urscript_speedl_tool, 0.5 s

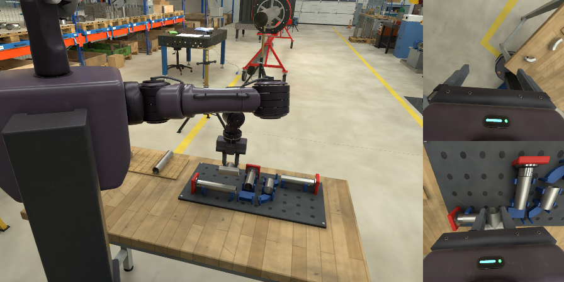R 88 603 995, 0 100 0, 98 0 -19, 33. L -782 403 929, 0 100 0, 95 0 32, 110. Base. Camera 713, 1 44 90, 100 -3 0

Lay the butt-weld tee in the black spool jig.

speedl(in_tool([-0.063, 0.149, 0.042, -0.01, 0.00, 0.16]), a=5) # right
rq_move(201) # right
speedl(in_tool([-0.001, -0.001, 0.000, 0.00, 0.00, 0.00]), a=5) # left
rq_move(0) # left
set_base([0.000, 0.000, 0.000])
